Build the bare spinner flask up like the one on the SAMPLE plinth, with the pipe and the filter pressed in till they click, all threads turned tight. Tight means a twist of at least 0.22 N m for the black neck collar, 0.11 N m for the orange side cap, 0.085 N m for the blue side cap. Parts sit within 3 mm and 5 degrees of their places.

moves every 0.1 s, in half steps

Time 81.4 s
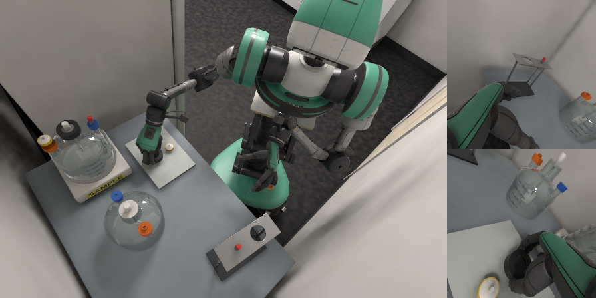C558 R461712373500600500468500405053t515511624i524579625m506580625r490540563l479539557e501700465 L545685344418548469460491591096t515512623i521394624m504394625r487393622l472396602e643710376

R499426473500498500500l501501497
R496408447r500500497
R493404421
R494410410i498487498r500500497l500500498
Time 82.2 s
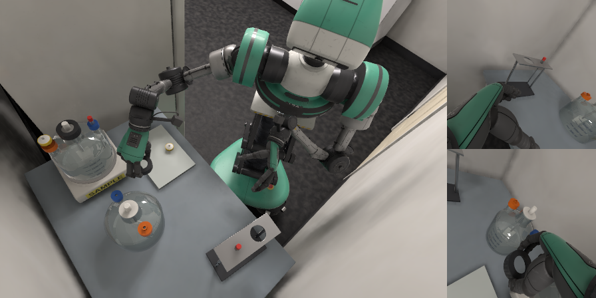C558 R458678342500600501469501405053t515511624i524579625m506579625r490541557l479540552e474678436 L545685344418548469460491591096t515512623i521394624m504394625r487393622l472396602e643710376

R491416400e489448385
R493416399
R494414401r500502499l500501499
R494414401
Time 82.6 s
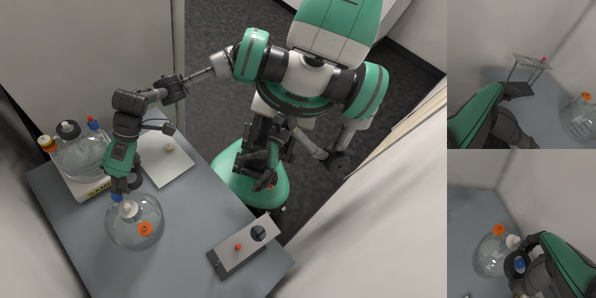C558 R456661322501600501469501405053t515511624i524579625m506579625r490542556l478541551e474666412 L545685344418548469460491591096t515512623i521394624m504394625r487393622l472396602e643710376

R495416400
R498422405
R502448437
hold
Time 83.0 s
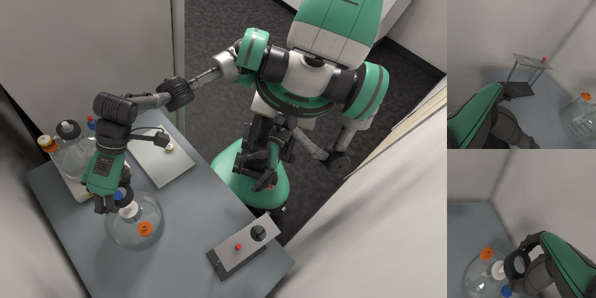C558 R455648307501600501469501405053t515511624i524579625m506579625r490543556l478542551e480651393 L545685343418548469460491591096t515512623i521394624m504394625r487393622l472396602e643709376

hold
hold
hold
hold
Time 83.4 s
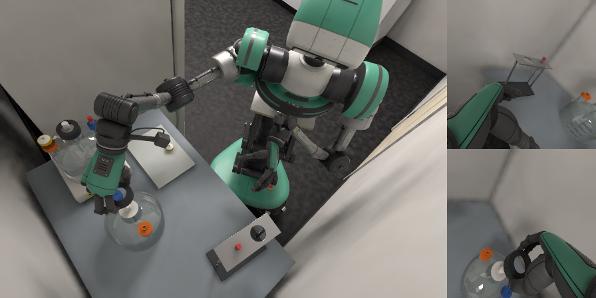C558 R455648307500600500469500405053t515511624i524579625m506579625r490543556l478542551e481651393 L545685344418548469460491591096t515512623i521394624m504394625r487393622l472396602e643710376

R503500496
R503500496
hold
hold
hold
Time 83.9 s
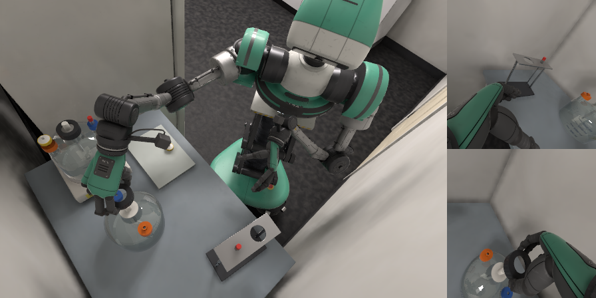C558 R455648306500600500470500405053t515511624i524579625m506579625r490543556l478542551e481651393 L545685344418548469460491591096t515512623i521394624m504394625r487393622l472396602e643710376

R503542501
R503584501
R503610501
R503602501
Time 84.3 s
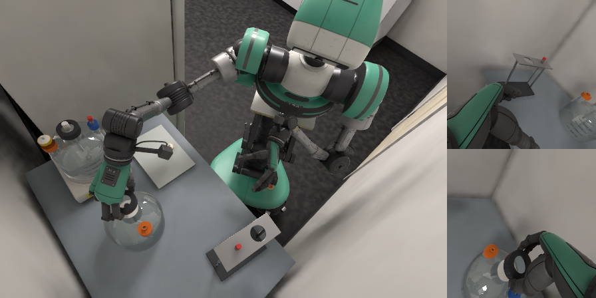C558 R456662306500600500469500405053t515511624i524579625m506579625r490543556l478542550e480660397 L545685344418548469460491591096t515512623i521394624m504394625r487393622l472396602e643710376

R504578503
R501550502500508500500
R501524502500546500500
R502512499500586500500
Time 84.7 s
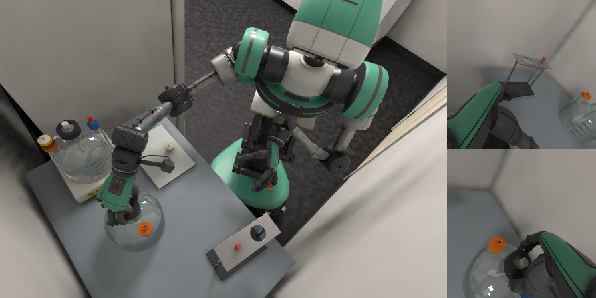C558 R456673307500600500459500409053t514511624i524579625m506579625r490543556l478542550e480667401 L545685344418548469460491591096t515512623i521394624m504394625r487393622l472396602e643709376

R502506499500610500500
R502504499500610500500
R502504499501574502500
R504502500503532501500t505523496m499488497
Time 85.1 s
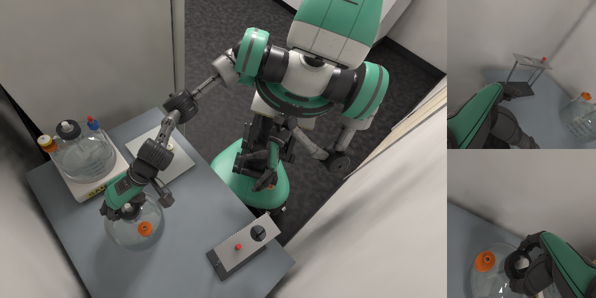C558 R455673306500600499411499455053t513511624i524579625m506580625r490543556l478542550e485666393 L545685344418548469460491591096t515512623i521394624m504394625r487393622l472396602e643709376

hold
hold
Rt503517498i499490499m500491498
R504500500t500506500i500497500m500497500
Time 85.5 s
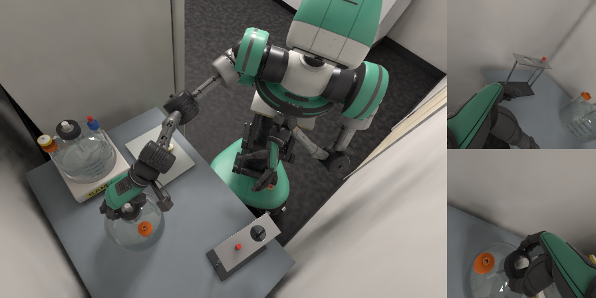C558 R455673307500600500410500457053t515512624i524579625m505580625r490543556l478542550e486666392 L545685344418548469460491591096t515512623i521394624m504394625r487393622l472396602e643710376

R505478502t499499500i500501500m500501500
R505458502i500501500m500501500
R505458502t499498500i500501500m500501500
Rt500497500i500502500m500502500
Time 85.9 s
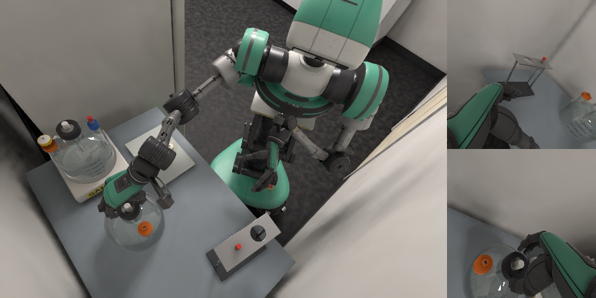C558 R456668307500600500410500457056t514511624i524581625m505582625r490543556l478542550e486663391 L545685343418548469460491591096t515512623i521394624m504394625r487393622l472396602e643709376

Rt500495500i500506500m501505500r500500503l500498504
Rr500499504l500499503
Rt501498500r500498507l501498506
Rr500499504l501499503
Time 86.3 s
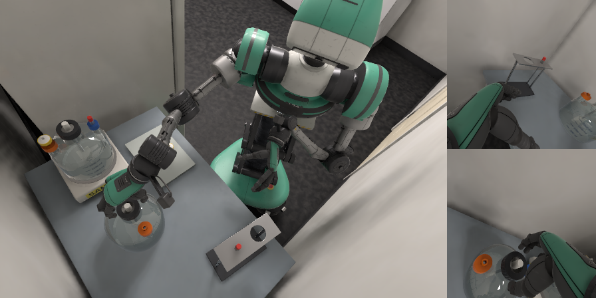C558 R456668307500600500410500457065t514506624i524587626m506586625r490542560l478540554e486663390 L545685344418548469460491591096t515512623i521394624m504394625r487393622l472396602e643710376

R499496503r500501504l500500502
R497496504r500500502l500500502
Rr500500502
hold
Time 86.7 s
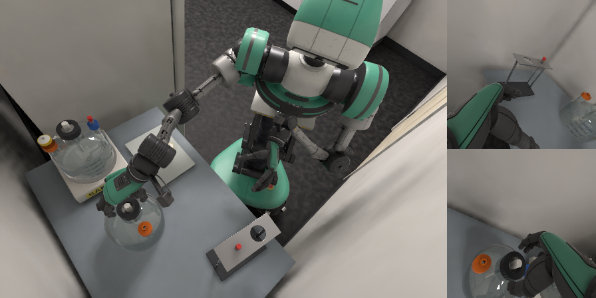C558 R456667307500600500410500457065t515506624i524587625m506586625r490541564l478540558e486663391 L545685344418548469460491591096t515512623i521394624m504394625r487393622l472396602e643710376

Rr500499501l500500502
Rr500499501
R500500500500484500500t500507500i500495500m500494500r500499502
R497502499500454500500t500512500i500489500m500489500
R496502502500432500500t500512500i500488500m500489500
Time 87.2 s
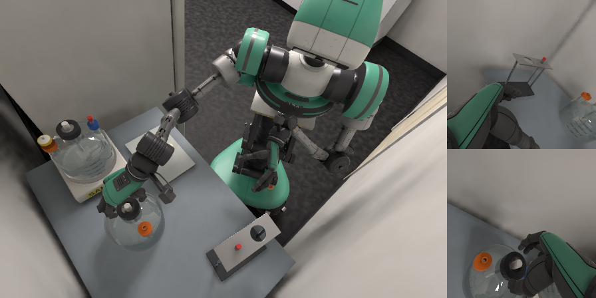C558 R456667307500600500416500445055t515512624i524582626m506581626r490540566l478540559e484664393 L545685344418548469460491591096t515512623i521394624m504394625r487393622l472396602e643710376

R496500502500422500500t500504500i500499500m500499500r500500499e474506539
R498498501499422498500t500510499i499496500m500496499r500500498l501500498
R500498500499422498500t500502500i500498500m500498500r499500500l501499500
R500500500499422498500t500504499i500494499m500495499r500501500
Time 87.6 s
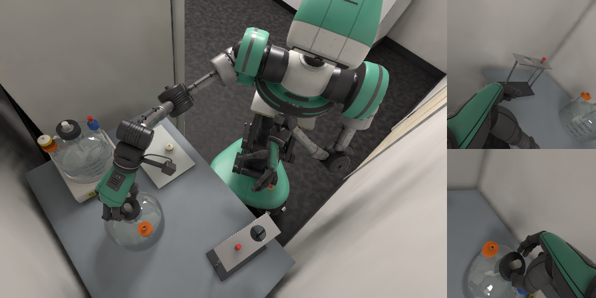C558 R455667307500600500457500410039t515522624i523576626m506575625r490540565l479539558e480664399 L545685344418548469460491591096t515512623i521394624m504394625r487393622l472396602e643709376

R500500500500422500500t500498501i500499500m500499501r500500501
R498498501498422501500
R498498501500422500500m500501500
R498504501500438500500t500499500
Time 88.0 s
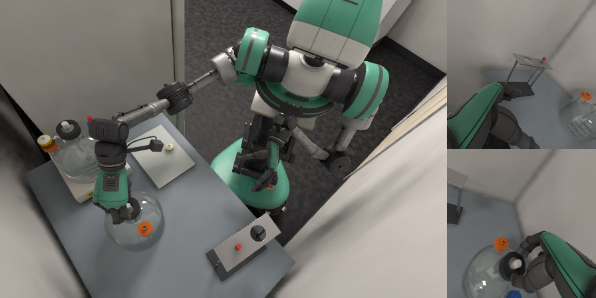C558 R455667307500600500510500400040t515520625i523575626m506574626r490540566l479539559e480660397 L545685344418548469460491591096t515512623i521394624m504394625r487393622l472396602e643709376

R500514500500468500500
R498518501500516500500
R499512503500572500500
R501508502500610500500
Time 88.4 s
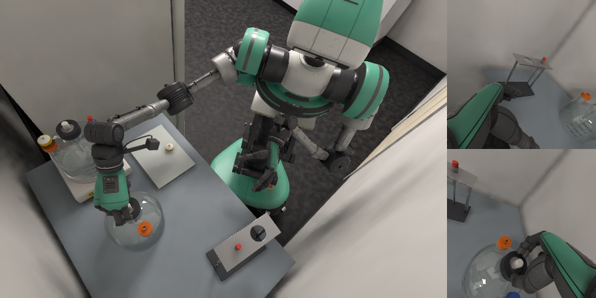C558 R455669307500600500504500400041t515519624i523575626m507575624r490540566l479539559e480662398 L545685344418548469460491591096t515512623i521394624m504394625r487393622l472396602e643709376

R503508501500624500500m500500501
R502508499502626499500
R501508497502628499500i501499499
R501506497502628499500m499499501
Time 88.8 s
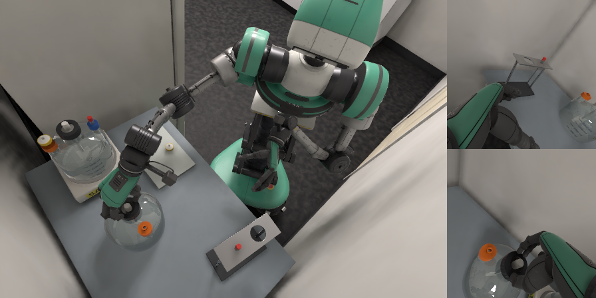C558 R455669307501600499427500432041t515519624i523575625m507575625r490540566l479539559e482665396 L545685344418548469460491591096t515512623i521394624m504394625r487393622l472396602e643709376

R499506498501628502500
R502500499501576502500i500500501m499499502
R503492501503482501500
R500490504502408499500m500499501e457516555
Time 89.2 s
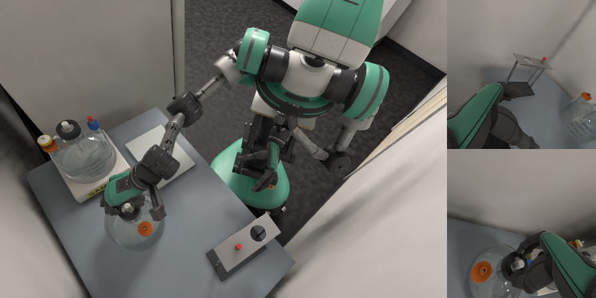C558 R456669307500600500404500471040t515519624i524574626m506574626r490540566l479539559e488662388 L545685343418548469460491591096t515512623i521394624m504394625r487393622l472396602e643709376

R497490506500380500500
R498494505497376499500m501500499
R500496500499374498500
R499498498499374498500
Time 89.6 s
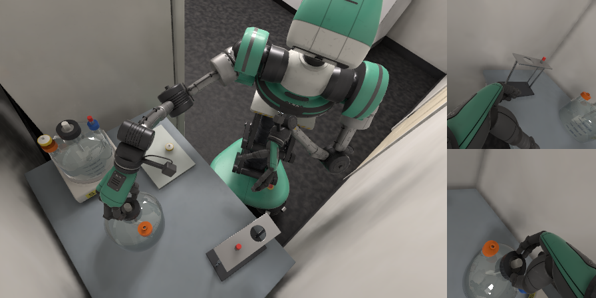C558 R456668308500600501459501409040t515519624i524574626m506574626r490540566l479539559e480664399 L545685344418548469460491591096t515512623i521394624m504394625r487393622l472396602e643709376

R497496499497376499500
R496502502496402500500
R498510501497448499500
R500516500500510500500
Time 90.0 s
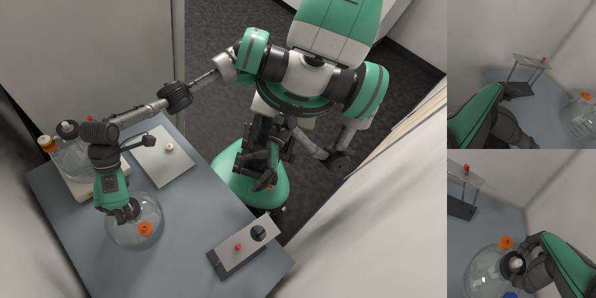C558 R455669307500600500523500403040t515519624i524574626m507574625r490540566l479539559e480658396 L545685344418548469460491591096t515512623i521394624m504394625r487393622l472396602e643709376

R500510500500570500500
R501510502501610502500
R502510499501624502500i499501500
R501510497500628500500
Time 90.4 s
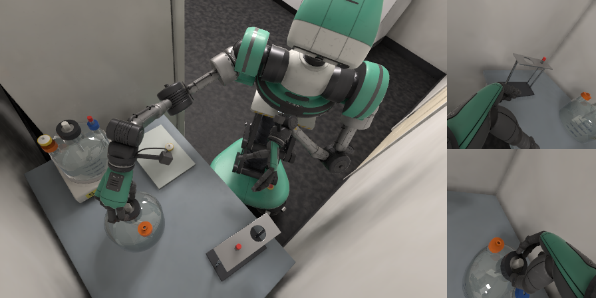C558 R456669307500600500463500407040t515519624i524574626m507574625r490540566l479539559e480665400 L545685344418548469460491591096t515512623i521394624m504394625r487393622l472396602e643709376

R501510497502628499500
R499508498503628501500i499501500
R499508498503628501500
R499502498501576502500i500502500m500501500
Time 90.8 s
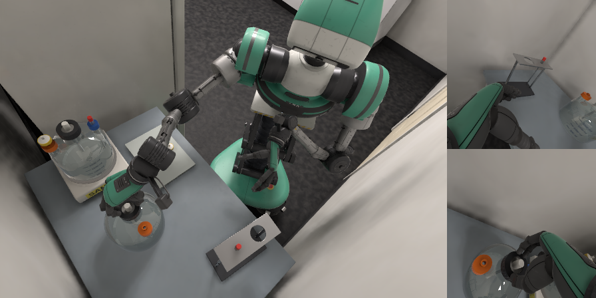C558 R456669307501600499405500470039t515519624i523573625m506574625r490540566l479539559e487662389 L545685344418548469460491591096t515512623i521394624m504394625r487393622l472396602e643709376

R500492500501482502500i500502500
R499488503502408499500
R497490506500380500500e451518565
R498494505498376501500i500499500e458508557
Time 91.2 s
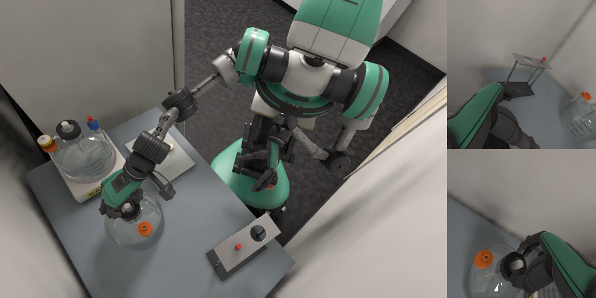C558 R456668307500600501424501435041t515519624i523575625m506575625r490540566l479539559e483664395 L545685344418548469460491591096t515512623i521394624m504394625r487393622l472396602e643709376

R499498503498374501500
R500496500499374498500
R497498499499376498500
R497500499497402499500
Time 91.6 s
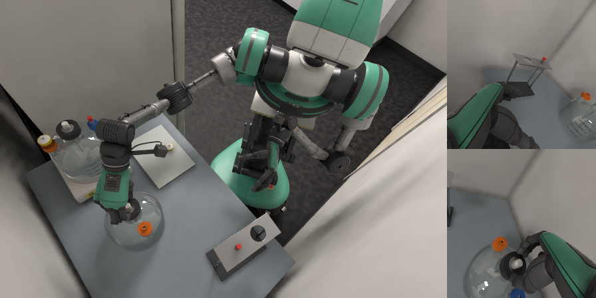C558 R455668307500600501501501400040t515519624i523574625m506575625r490540566l479539559e479661398 L545685344418548469460491591096t515512623i521394624m504394625r487393622l472396602e643709376

R497512499497448499500
R498516501498510501500
R501512502500570500500
R501508502500610500500m500500501
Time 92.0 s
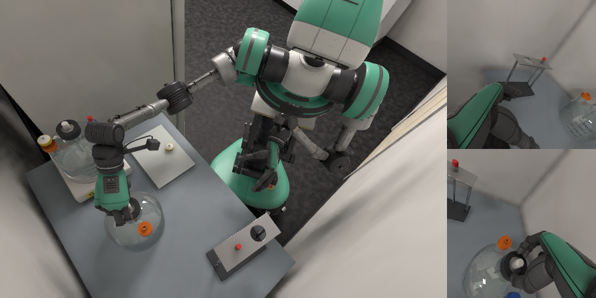C558 R455670307500600500504500400041t515519624i523574625m507575625r490540566l479539559e479662399 L545685344418548469460491591096t515512623i521394624m504394625r487393622l472396602e643709376

R500508500500626500500
R500508500500628500500
R502508499502628499500m499498501
R502506499502626499500
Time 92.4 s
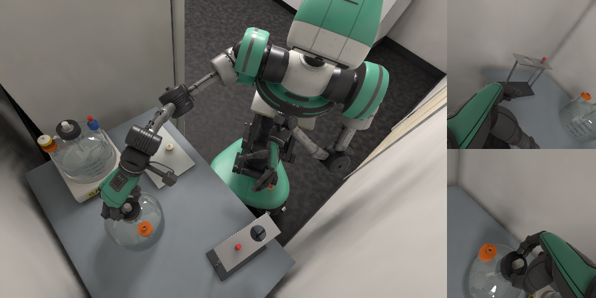C558 R455670307500600499427500432041t515519624i523574625m507575625r490540566l479539559e482665397 L545685344418548469460491591096t515512623i521394624m504394625r487393622l472396602e643709376

R501506497502628499500
R502500499501576502500
R503492501501482502500m500499501
R499490503502408499500
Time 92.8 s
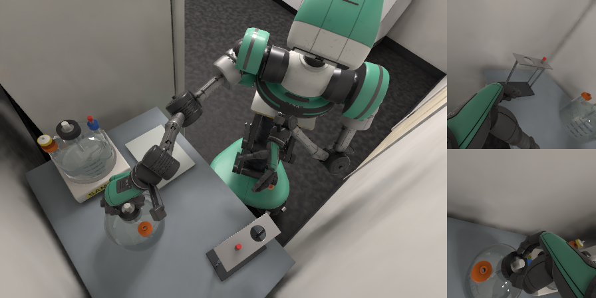C558 R456670307500600500404500471040t515519624i523574625m506574626r490540566l479539559e487662389 L545685343418548469460491591096t515512623i521394624m504394625r487393622l472396602e643710376

R497490506500380500500
R499492503498402501500m500501500e464508551
R500496500498448501500e481502528
hold
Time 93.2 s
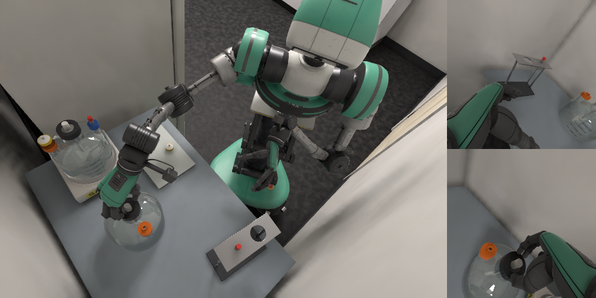C558 R455668307500600501440500420040t515519624i523574625m506574626r490540566l479539559e480664398 L545685344418548469460491591096t515512623i521394624m504394625r487393622l472396602e643710376

R502498499
hold
R501498502500474500500
R501500502500426500500
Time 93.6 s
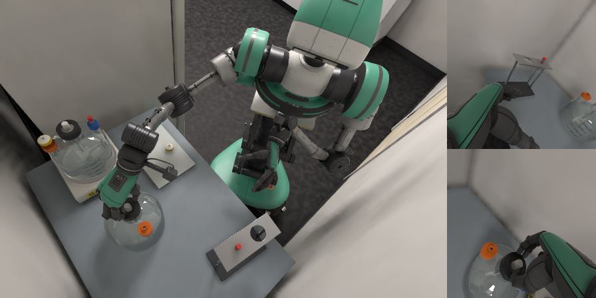C558 R456668307500600501446500416040t515519624i523574625m506574626r490540566l479539559e480664398 L545685344418548469460491591096t515512623i521394624m504394625r487393622l472396602e643710376

R498500501499390498500
R496498502499378498500
R497502499497402499500
R498512501497448499500
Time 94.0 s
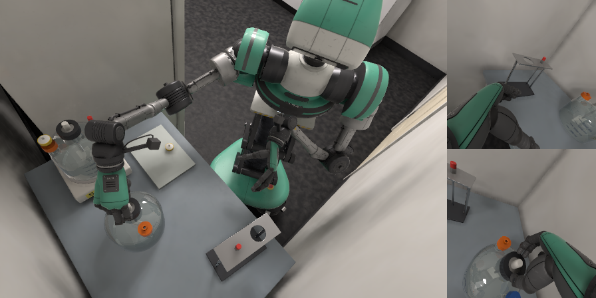C558 R455668307500600500518500402040t515519624i523574625m506575626r490540566l479539559e480659397 L545685344418548469460491591096t515512623i521394624m504394625r487393622l472396602e643710376

R500516500500510500500
R501510502501572502500
R501508502501610502500
R500508500500624500500
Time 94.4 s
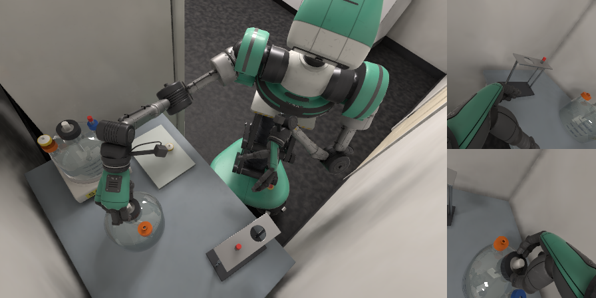C558 R456670307499600500483500401041t515519624i523574625m506575625r490540566l479539559e479664400 L545685344418548469460491591096t515512623i521394624m504394625r487393622l472396602e643710376

R502508499502626499500m500499500
R502508499502628499500
R502508499500628500500
R499506498500628500500m501498500
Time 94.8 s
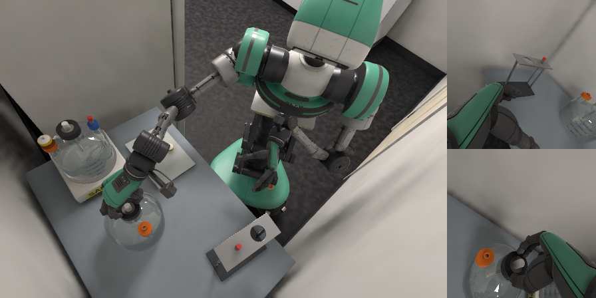C558 R456670307500600499414500449041t515519624i523574625m506576625r490540566l479539559e484664394 L545685344418548469460491591096t515512623i521394624m504394625r487393622l472396602e643710376

R500500500501576502500
R503492501503482501500
R499488503502408499500
R497488506500380500500m499500500e452516567
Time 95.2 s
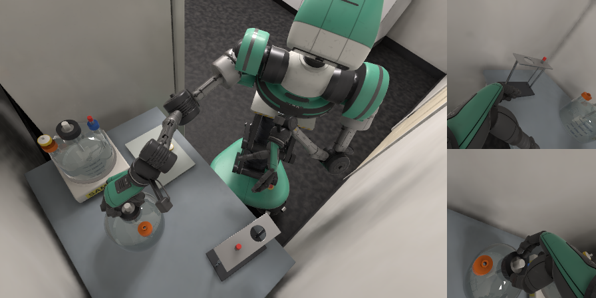C558 R456669307500600501412501452040t515519624i523574625m507574625r490540566l479539559e485663392 L545685343418548469460491591096t515512623i521394624m504394625r487393622l472396602e643710376

R498494505498376501500
R500498500499376498500
R499498498499376498500
R497496499499374498500
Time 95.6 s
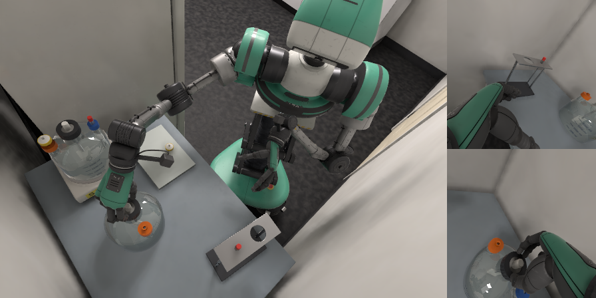C558 R456669307500600502479502402040t515519624i523574625m506574625r490540566l479539559e479663399 L545685344418548469460491591096t515512623i521394624m504394625r487393622l472396602e643709376

R496502502497400499500
R498512501497448499500
R498516501498512501500
R500510500500572500500
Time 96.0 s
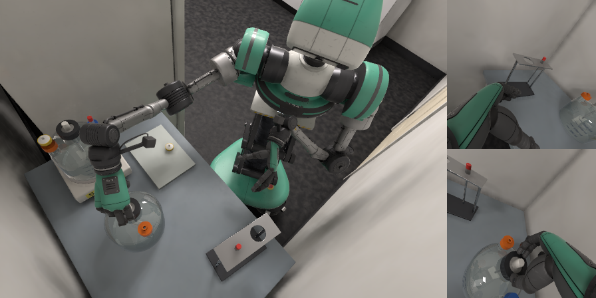C558 R455670307500600500519500402040t515519624i524574625m506574625r490540566l479539559e480660397 L545685344418548469460491591096t515512623i521394624m504394625r487393622l472396602e643709376

R500508500500610500500m500501500
R502508499500624500500
R502508499500626500500
R501508497501628502500
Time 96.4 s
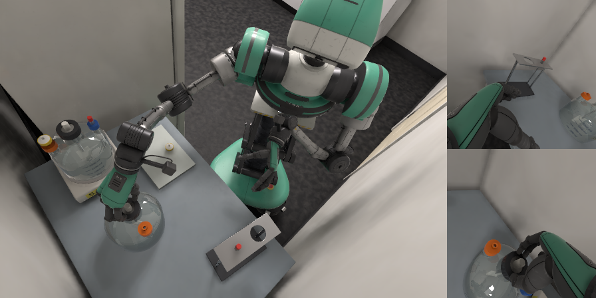C558 R456670307500600499443500418040t515519624i524574625m506575625r490540566l479539559e480665400 L545685344418548469460491591096t515512623i521394624m504394625r487393622l472396602e643709376

R499506498503628501500i500501501
R499506498502628499500
R500500500501576502500m501500501
R501492502501482502500
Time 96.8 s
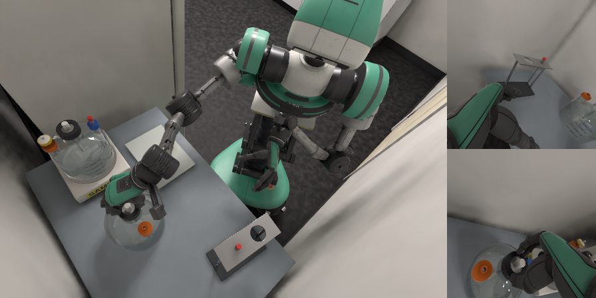C558 R456670307500600499402500480040t515519624i524574626m506575625r490540566l479539559e488662388 L545685344418548469460491591096t515512623i521394624m504394625r487393622l472396602e643709376

R497490504503408501500i500501500m500499500
R496490505500380500500e451514565
R499494503500376500500
R501496502499376498500i500499500
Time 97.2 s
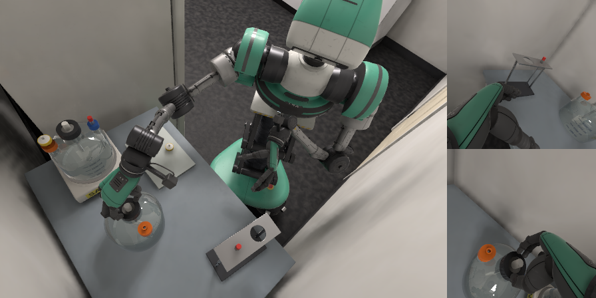C558 R456669307500600501440501420040t515519624i524575626m506574625r490540566l479539559e480664398 L545685344418548469460491591096t515512623i521394624m504394625r487393622l472396602e643710376

R500496500499374498500
R496496500497374499500
R496502500497402499500
R498512501497448499500
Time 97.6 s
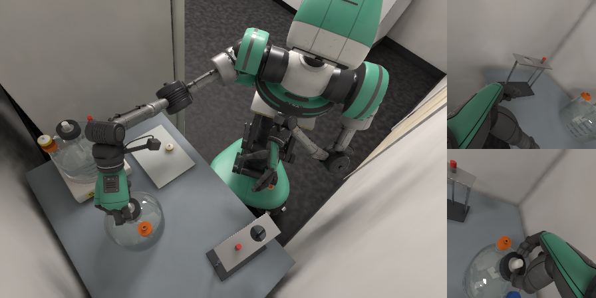C558 R455669307500600501517501402040t515519624i524574626m506574625r490540566l479539559e480659397 L545685344418548469460491591096t515512623i521394624m504394625r487393622l472396602e643710376

R500516500498510501500
R500510500500570500500
R501510502500610500500i500501500
R500510500500626500500
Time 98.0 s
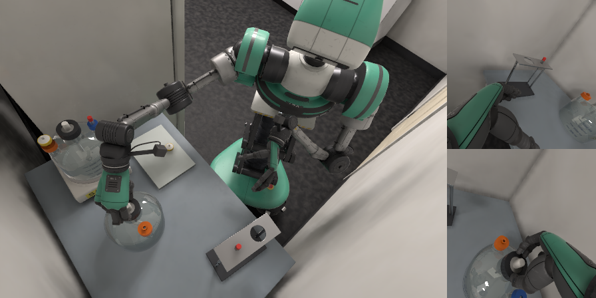C558 R456670307500600500484500401040t515519624i524574626m506574625r490540566l479539559e479664401 L545685344418548469460491591096t515512623i521394624m504394625r487393622l472396602e643710376

R501508497501628502500i500501500
R501508497503628501500
R501508497502628499500m500501500
R499506498502628499500i499501500
